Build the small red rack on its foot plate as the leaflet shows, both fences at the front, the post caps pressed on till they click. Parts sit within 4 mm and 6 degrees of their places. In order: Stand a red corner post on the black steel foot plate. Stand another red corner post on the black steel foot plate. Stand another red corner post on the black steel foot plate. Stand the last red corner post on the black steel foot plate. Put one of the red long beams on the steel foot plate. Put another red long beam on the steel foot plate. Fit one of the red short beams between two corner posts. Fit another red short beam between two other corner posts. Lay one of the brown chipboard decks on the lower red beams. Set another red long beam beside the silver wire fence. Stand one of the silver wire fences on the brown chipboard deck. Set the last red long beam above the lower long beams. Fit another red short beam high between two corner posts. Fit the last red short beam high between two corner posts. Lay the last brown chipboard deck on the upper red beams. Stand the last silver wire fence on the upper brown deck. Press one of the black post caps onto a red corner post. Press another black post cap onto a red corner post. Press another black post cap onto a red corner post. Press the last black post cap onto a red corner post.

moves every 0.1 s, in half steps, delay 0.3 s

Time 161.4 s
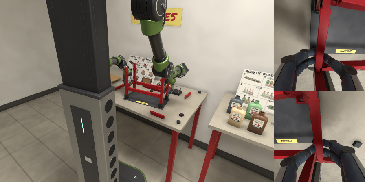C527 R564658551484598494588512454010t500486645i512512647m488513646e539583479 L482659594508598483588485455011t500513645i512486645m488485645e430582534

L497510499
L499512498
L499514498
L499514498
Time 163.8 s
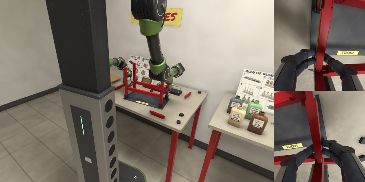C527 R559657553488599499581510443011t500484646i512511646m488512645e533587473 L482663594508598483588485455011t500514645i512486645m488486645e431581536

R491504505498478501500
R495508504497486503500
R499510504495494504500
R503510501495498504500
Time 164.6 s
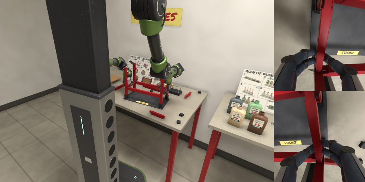C527 R558659554486599495588510454011t500484646i512511646m488512645e536583479 L482663594508598483588485455011t500514645i512486645m488486645e431581536

R498510501
R498512501 Lm500509498
R498514501502500499500
R496516501
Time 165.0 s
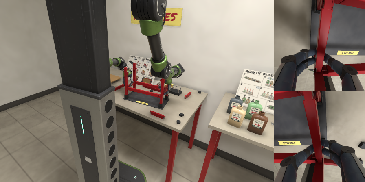C527 R558660554486599495588510454011t500484646i512511646m488512646e536583480 L482663594508598483588485455011t500514645i512486645m488486645e431581536

R496518501
R500500500 L500500500
hold
L500500500
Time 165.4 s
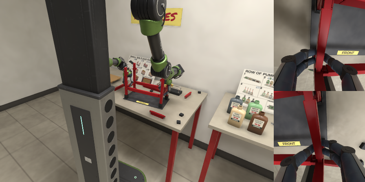C527 R558662554486599495588510454010t500484646i512511646m488512646e536583480 L482663594508598483588485455011t500514645i512486645m488486646e431581536

hold
hold
hold
hold
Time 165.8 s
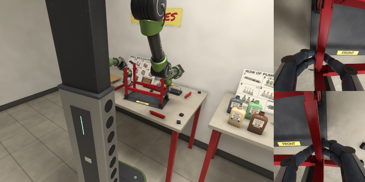C527 R558662554486599495588510454010t500484646i512511646m488512646e536583479 L482663595508598483588485456011t500514645i512486645m488486646e431581536

R499498498502502499500
R497496497503504497500t500515494i500488496
hold
R497498499500504500500
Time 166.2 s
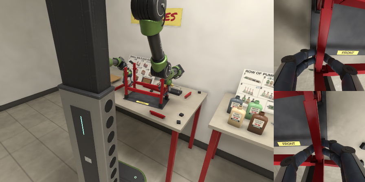C527 R558662554486599495588510454010t500484646i512511646m488512646e536583479 L482663594508598483588485455011t500514645i512486645m488486646e431581536

R499500498
R505498496
R505498496498500501500
R503500497496500501500
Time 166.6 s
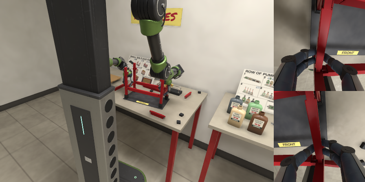C527 R558661554487599496587510452011t500484646i512512646m488512646e535584478 L482663595508598483588485455011t500514645i512486645m488486646e431581536

R502502499494500502500 Lt500485493i500509496m500509496
R501508502494500502500
R501512502493500504500
R501514502493500504500
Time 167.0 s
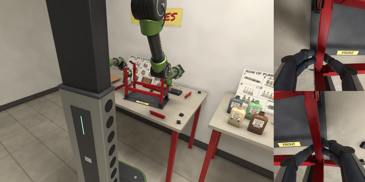C527 R559662554486599495587510452011t500484646i512511646m488512646e536583479 L482663594508598483588485455011t500514645i512486645m488486646e431581536

hold
hold
hold
hold
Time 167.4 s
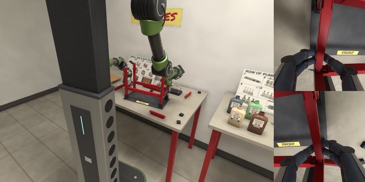C527 R559663554484598491587510451011t500484646i512511646m488512646e538581483 L482663594508598483588485455011t500514645i512486645m488486645e431581536

R500498500
hold
hold
R499500498
